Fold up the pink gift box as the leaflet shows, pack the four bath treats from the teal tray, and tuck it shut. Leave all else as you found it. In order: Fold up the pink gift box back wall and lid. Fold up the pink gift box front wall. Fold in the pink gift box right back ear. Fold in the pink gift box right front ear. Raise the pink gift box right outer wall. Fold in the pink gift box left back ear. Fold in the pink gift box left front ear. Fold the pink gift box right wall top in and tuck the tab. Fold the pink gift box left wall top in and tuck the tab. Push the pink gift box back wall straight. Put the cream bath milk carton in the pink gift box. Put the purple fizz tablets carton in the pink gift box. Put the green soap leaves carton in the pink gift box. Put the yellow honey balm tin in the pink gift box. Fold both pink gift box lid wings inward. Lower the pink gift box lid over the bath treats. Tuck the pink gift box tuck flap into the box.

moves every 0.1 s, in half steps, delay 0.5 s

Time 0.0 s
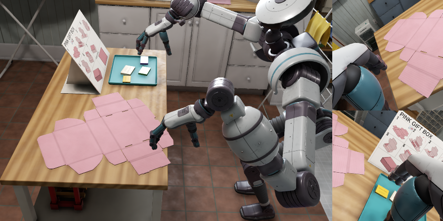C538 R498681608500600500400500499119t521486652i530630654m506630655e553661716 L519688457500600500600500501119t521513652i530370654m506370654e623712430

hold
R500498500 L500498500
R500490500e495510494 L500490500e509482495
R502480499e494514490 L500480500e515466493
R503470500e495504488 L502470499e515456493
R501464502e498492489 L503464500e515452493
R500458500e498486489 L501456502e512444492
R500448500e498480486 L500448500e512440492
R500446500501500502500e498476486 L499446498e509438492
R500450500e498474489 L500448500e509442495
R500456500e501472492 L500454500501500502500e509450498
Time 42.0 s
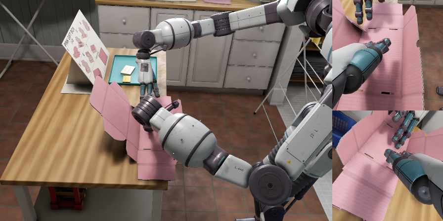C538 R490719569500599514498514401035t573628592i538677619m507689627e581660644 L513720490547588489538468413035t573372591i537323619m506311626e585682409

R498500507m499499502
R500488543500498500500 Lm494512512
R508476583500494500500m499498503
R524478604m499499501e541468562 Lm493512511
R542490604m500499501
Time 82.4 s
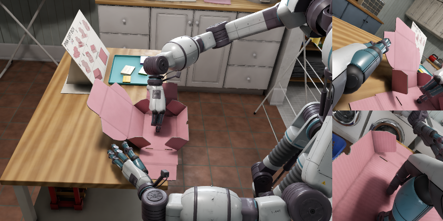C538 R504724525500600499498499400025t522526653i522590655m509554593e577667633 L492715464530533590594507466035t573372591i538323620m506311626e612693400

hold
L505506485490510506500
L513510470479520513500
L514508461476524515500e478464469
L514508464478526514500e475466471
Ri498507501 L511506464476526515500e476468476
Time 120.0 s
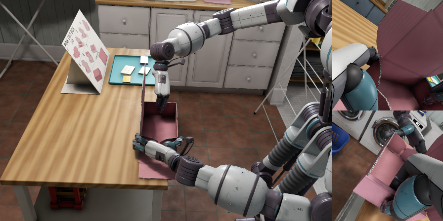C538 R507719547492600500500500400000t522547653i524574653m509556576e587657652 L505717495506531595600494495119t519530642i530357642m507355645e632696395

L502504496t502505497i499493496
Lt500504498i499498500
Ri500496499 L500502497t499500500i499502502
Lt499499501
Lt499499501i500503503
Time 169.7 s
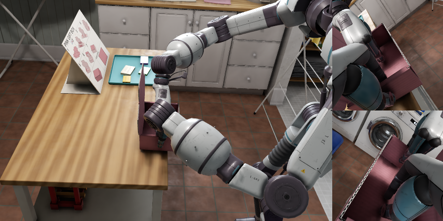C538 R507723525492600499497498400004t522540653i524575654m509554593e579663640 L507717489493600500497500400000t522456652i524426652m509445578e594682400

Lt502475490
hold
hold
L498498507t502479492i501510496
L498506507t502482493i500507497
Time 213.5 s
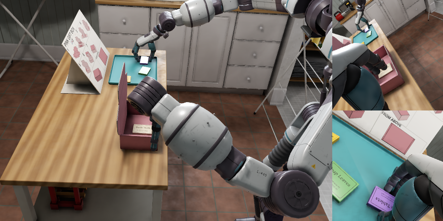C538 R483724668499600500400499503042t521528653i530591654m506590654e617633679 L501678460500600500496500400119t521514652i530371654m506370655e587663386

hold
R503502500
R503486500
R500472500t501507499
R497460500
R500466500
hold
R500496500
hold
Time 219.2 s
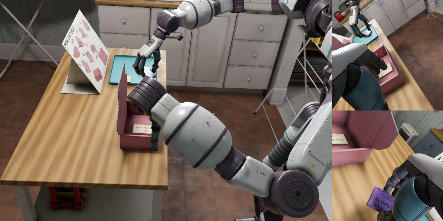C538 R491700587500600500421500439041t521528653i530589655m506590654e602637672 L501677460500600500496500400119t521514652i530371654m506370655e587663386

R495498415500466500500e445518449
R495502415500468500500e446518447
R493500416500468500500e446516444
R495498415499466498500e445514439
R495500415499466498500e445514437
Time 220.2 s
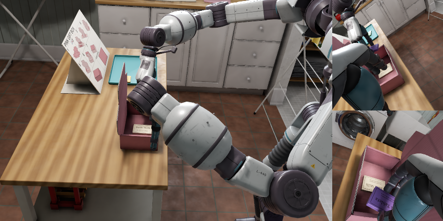C538 R490699537500600500472500404041t521528653i530589655m506590654e572647644 L501678460500600500496500400119t521514652i530371654m506370655e587663386

R498566483
R501572502
R503560503
R501544502
R500534500e505508496
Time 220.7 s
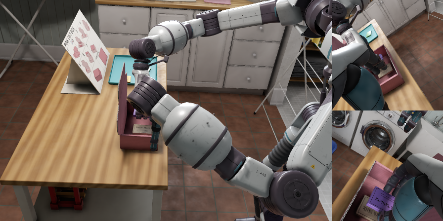C538 R489705517500600500498500400041t521528653i530589655m506590654e561652627 L501678460500600500496500400119t521514652i530371654m506370655e587663386

R500520500
R500506500
hold
hold
hold
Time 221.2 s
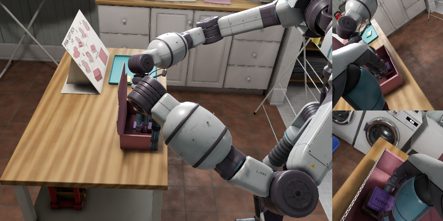C538 R489720518500600500498500400041t521528653i530589655m506590654e564658624 L501677460500600500496500400119t521514652i530371654m506370655e587663386

hold
hold
hold
hold
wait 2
Rt501506499i500496499m500498500
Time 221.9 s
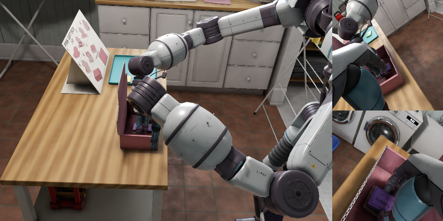C538 R489721518500600500498500400044t521527653i530591655m506591654e564658624 L501678460500600500496500400119t521514652i530371654m506370655e587663386

Rt500502500i500499500m500499500
Rt500499500i500501500m500501500
hold
Rt500499500i500501500m500501500
Rt500499500i500501500m500501500
Rt500497500i500504500m500504500
Rt500492500i500507500m500507500
Rt500489500i500509500m500510500
Rt500488500i500510500m500511500
Rt500488500i500511500m500511500
Rt500489500i500510500m500510500
Rm500506500
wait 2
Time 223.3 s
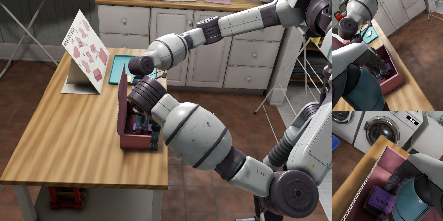C538 R489721518500600500498500400061t521518653i530599655m505600654e564658624 L501677460500600500496500400119t521514652i530371654m506370655e587663386

hold
hold
hold
hold
hold
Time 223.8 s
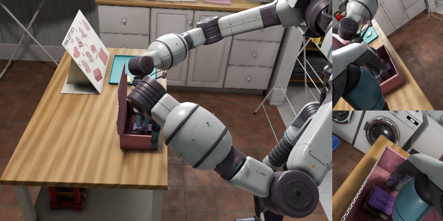C538 R489721518500600500498500400085t521505653i530610655m505611654e564658624 L501678460500600500496500400119t521514652i530371654m506370655e587663386

R500492500
R500470500
R498444501
R498420501
R499414508
R499432538500502500500e502464536
R496458572500504500500e517470554
R496482596499506498500e532482562
R498496605499506498500e540488561
R498504608502506499500e543488558
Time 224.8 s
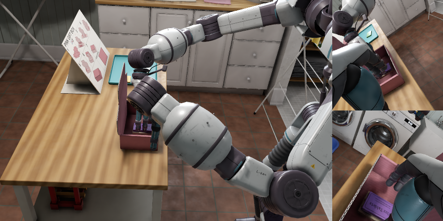C538 R489708518500600500498500400085t521505653i530610655m505611654e562652627 L501677460500600500496500400119t521514652i530371654m506370655e587663386

R497504606502506499500e542488554
R495504605500506500500e542488551
R495504605500506500500e542486548
R497504606502506499500e539484545
R497504606502506499500e538486541
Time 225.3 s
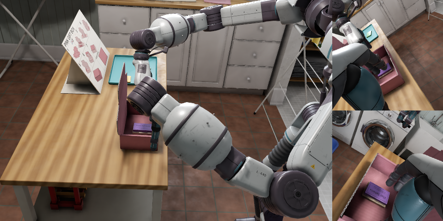C538 R488700540499600500493500400085t521505653i530610655m505611654e571647643 L501677460500600500496500400119t521514652i530371654m506370655e587663386

R497504606502506499500e538486538
R494502606500506500500e537484537
R497504603500506500500e534484534
R498506605502506499500
R497500606502506499500
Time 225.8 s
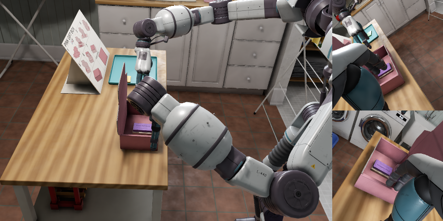C538 R487701568500600500488500401085t521505653i530610655m505611654e582644656 L501678460500600500496500400119t521514652i530371654m506370655e587663386

R497502606500508500500
R495506605500508500500
R497504606502506499500e520484517
R497504606502506499500e516482515
R495504605503506500500e513486512
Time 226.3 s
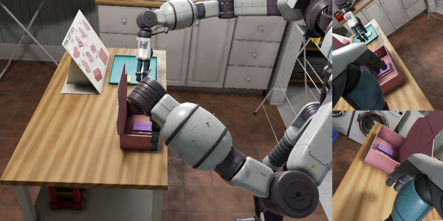C538 R486701597500600500482500402085t521505653i530610655m505611654e592640665 L501677460500600500496500400119t521514652i530371654m506370655e587663386

R499520594502506499500e508498506
R497534579e503506500
R497558548501502502500e498518491
R499568517e495524488
R500544500
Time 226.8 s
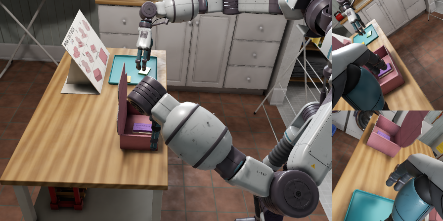C538 R485702626500600499476499403085t521505653i530610655m505611654e597637669 L501677460500600500496500400119t521514652i530371654m506370655e587663386

hold
hold
hold
hold
hold
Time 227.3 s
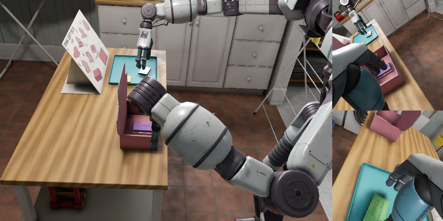C538 R485715639500600499474499404085t521505653i530610655m505611654e597641667 L501677460500600500496500400119t521514652i530371654m506370655e587663386

hold
hold
hold
hold
hold
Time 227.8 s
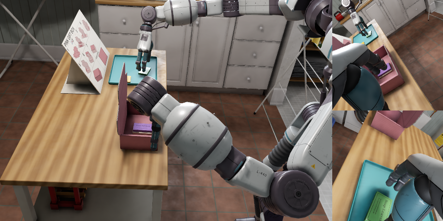C538 R485715639499600500474500404085t521505653i530610655m505611654e597640668 L501678460500600500496500400119t521514652i530371654m506370655e587663386

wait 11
R498522501500496500500
R498544501500494500500
R499550498
R497536500500498500500
R500518500
hold
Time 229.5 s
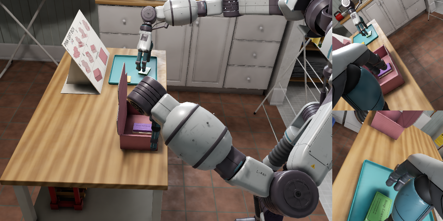C538 R485716639499600500474500403085t521505653i530610655m505611654e596641667 L501677460500600500496500400119t521514652i530371654m506370655e587663386

R503508500502500499500t501500500
Rm501500501
R500508500
hold
hold
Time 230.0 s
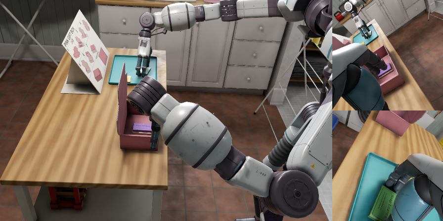C538 R484724639499600499477499403085t521505653i530610655m505611654e595645664 L501677460500600500496500400119t521514652i530371654m506370655e587663386

hold
hold
hold
Rt500503500i500498500m500497500
Rt500507500i500494500m500494500
Rt500510500i500491500m500490500
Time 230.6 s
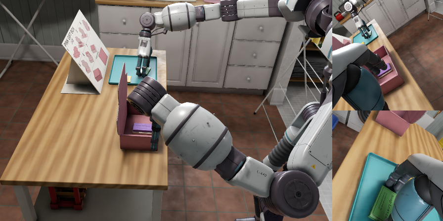C538 R484724639499600499477499403085t521505653i530610655m506610654e595645664 L501678460500600500496500400119t521514652i530371654m506370655e587663386

Rt500503500i500499500m500499500
Rt500506500i500496500m500499500
Rt501510500i500494500m500499500
Rt501510500i500493500m500497500
Rt501510500i500493500m500496500
Ri500492500m500496500
hold
Rt500509500
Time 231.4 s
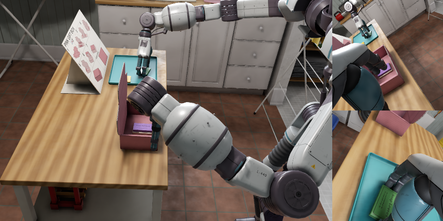C538 R484724639500600499477499403074t521511653i530606655m506605654e594645664 L501678460500600500496500400119t521514652i530371654m506370655e587663386

hold
R501502502
R501488502
R498472501
R498460501
R502466499
R503484500
R500498500
hold
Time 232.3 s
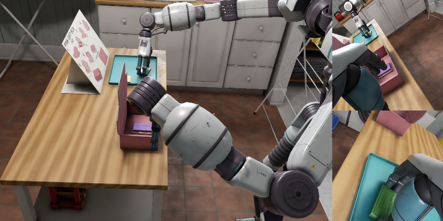C538 R485722639500600500477500403070t521513653i530604655m506604654e595644665 L501678460500600500496500400119t521514652i530371654m506370655e587663386

hold
hold
hold
hold
hold
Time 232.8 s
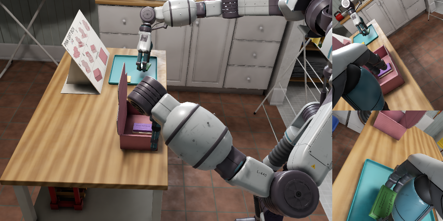C538 R485717639500600500477500403070t521513653i530604655m506604654e596642666 L501677460500600500496500400119t521514652i530371654m506370655e587663386

hold
hold
hold
hold
hold
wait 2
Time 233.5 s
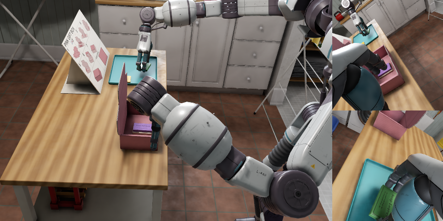C538 R485717639500600500477500403070t521513653i530604655m506604654e596642666 L501677460500600500496500400119t521514652i530371654m506370655e587663386

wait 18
R499456498e502476511
R498416489e506462519
R499414459500498500500e503468513
R504448422499496498500e497488503
R503476397500496500500e490502495
R501492391500494500500e485508489
R502498387499494498500e480512483
R504500388497494500500e477514480
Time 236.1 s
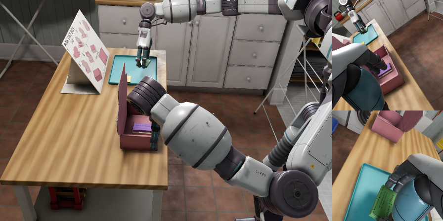C538 R484705638499600500477500403070t521513653i530604655m506604654e596636669 L501677460500600500496500400119t521514652i530371654m506370655e587663386

R504496388498494501500e476514478
R504496388498494501500e472514474
R505500387499494498500e468516472
R502498387500494500500e465516469
R504500385498494501500e464518465
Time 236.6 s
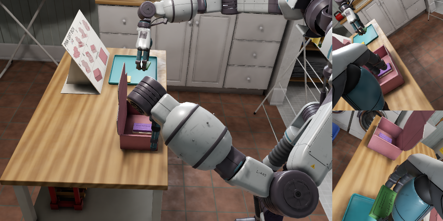C538 R485701610500600501482501402070t521513653i530604655m506604654e592638665 L501678460500600500496500400119t521514652i530371654m506370655e587663386

R504496388498494501500e463516461
R505496390e460516458
R505500387499494498500e458518452
R504500388497494500500t501510500m500497500e455516449
R502496387498494501500e457514447
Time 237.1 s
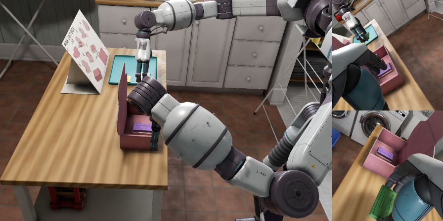C538 R486701579500600501487501401070t521513653i530604655m506604654e583642657 L501678460500600500496500400119t521514652i530371654m506370655e587663386

R505498387498494501500e457514442
R505500387500494500500e456514437
R502500390500494500500e458512436
R504512398e463516436
R502536429498496501500e481522453
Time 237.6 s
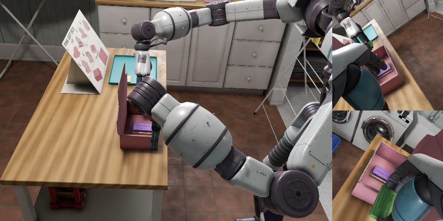C538 R487700549500600500492500400070t521513654i530604655m506604654e571646644 L501677460500600500496500400119t521514652i530371654m506370655e587663386

R501560465
R503570492
R501558502
R498544501
R502536499
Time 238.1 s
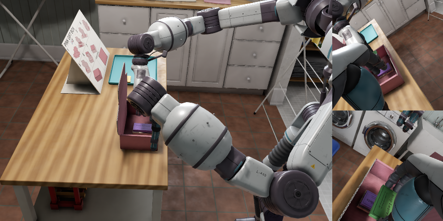C538 R488701520501600501497501400070t521513654i530604655m506604655e561650627 L501678460500600500496500400119t521514652i530371654m506370655e587663386

R502520499
hold
hold
hold
hold
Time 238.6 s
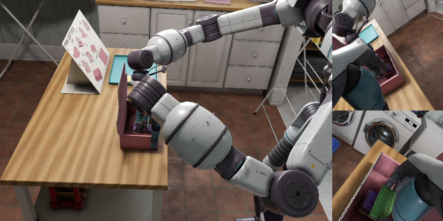C538 R488717518500600500498500400070t521513654i530604655m506604655e563657624 L501677460500600500496500400119t521514652i530371654m506370655e587663386

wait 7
Rt500509500
Rt500504500i500497500m500499500
Rt500499500i500501500m500501500
hold
Rt500499500i500501500m500501500
Rt500499500i500501500m500501500
Rt500498500i500502500m500502500
Rt500495500i500505500m500505500
Ri500504500
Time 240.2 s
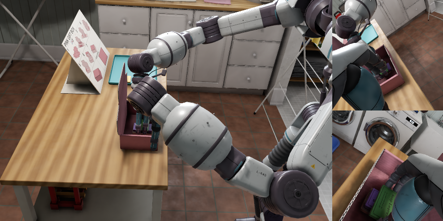C538 R488718518500600500498500400074t521511654i530605655m506605655e563657624 L501678460500600500496500400119t521514652i530371654m506370655e587663386

Ri500502500m500503500
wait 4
R500498500
R500476500
R500444500
R501418513500504500500e494460527
R505412530500510500500e501454541
R510436557500520500500
